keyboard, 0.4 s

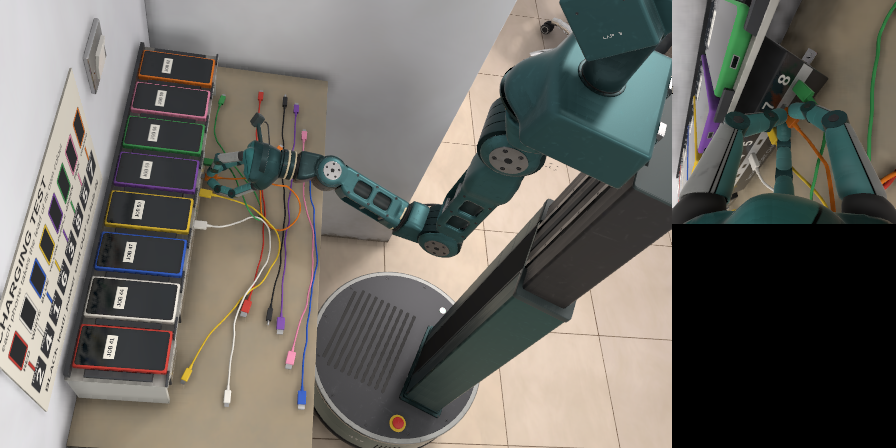R -63 1158 729, -84 54 7, 54 84 -1, 8, tips 0 -5 149, 13 7 153, -14 8 153. Base. Camera 1228, 15 87 47, 99 -17 0

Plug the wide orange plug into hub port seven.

> a2 f1 i2 e1 x1 thumb 0 -8 4 index 10 6 7 middle -8 4 5
